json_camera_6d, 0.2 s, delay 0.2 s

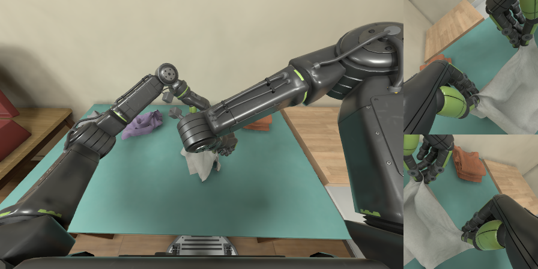R 51 49 473, -1 61 79, 71 -55 44, 0, tips 15 38 126, 22 50 125, 3 47 126, -13 47 121, -28 49 110. L -3 -46 562, 5 72 69, -100 3 5, 0, tips 17 -42 123, 21 -55 126, 4 -54 125, -13 -50 121, -27 -52 109. Base. Head 0 48. Camera 1370, 0 -67 -74
{"right": {"position": [0.051, 0.049, 0.473], "rotation": [-0.706, -0.567, 0.425, 0.708, -0.555, 0.437], "gripper": 0.000, "thumb": [0.015, 0.038, 0.126], "index": [0.022, 0.050, 0.125], "middle": [0.003, 0.047, 0.126], "ring": [-0.013, 0.047, 0.121], "little": [-0.028, 0.049, 0.110]}, "left": {"position": [-0.003, -0.046, 0.562], "rotation": [-0.016, 0.689, -0.725, -0.999, 0.025, 0.046], "gripper": 0.000, "thumb": [0.017, -0.042, 0.123], "index": [0.021, -0.055, 0.126], "middle": [0.004, -0.054, 0.125], "ring": [-0.013, -0.050, 0.121], "little": [-0.027, -0.052, 0.109]}, "base": [0.000, 0.000, 0.000], "head": [0.002, 0.836]}

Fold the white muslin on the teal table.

{"right": {"position": [0.063, 0.024, 0.464], "rotation": [-0.842, -0.445, 0.303, 0.538, -0.663, 0.521], "gripper": 0.000, "thumb": [0.017, 0.061, 0.117], "index": [0.020, 0.041, 0.121], "middle": [0.004, 0.042, 0.122], "ring": [-0.013, 0.048, 0.121], "little": [-0.028, 0.050, 0.110]}, "left": {"position": [-0.019, -0.060, 0.544], "rotation": [0.196, 0.668, -0.718, -0.978, 0.189, -0.092], "gripper": 0.000, "thumb": [0.017, -0.055, 0.118], "index": [0.021, -0.046, 0.122], "middle": [0.004, -0.050, 0.123], "ring": [-0.013, -0.050, 0.121], "little": [-0.027, -0.052, 0.109]}, "base": [0.000, 0.000, 0.000], "head": [0.005, 0.835]}
